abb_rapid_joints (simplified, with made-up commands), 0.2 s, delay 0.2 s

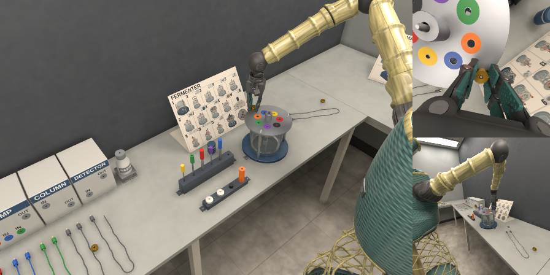R joints 146 59 11 110 -72 -57 118, 636 -504 199, 0 1 -100, 100 -2 0, 22. Torso joints 724. Base. Camera 426 694 1112, 26 -68 -68, -94 -33 -3
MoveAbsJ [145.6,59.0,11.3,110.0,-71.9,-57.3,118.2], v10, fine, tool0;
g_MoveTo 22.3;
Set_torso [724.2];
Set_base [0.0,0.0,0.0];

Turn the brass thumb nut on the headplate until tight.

MoveAbsJ [146.4,57.0,9.1,110.0,-70.7,-55.5,137.4], v50, fine, tool0;
g_MoveTo 0.4;
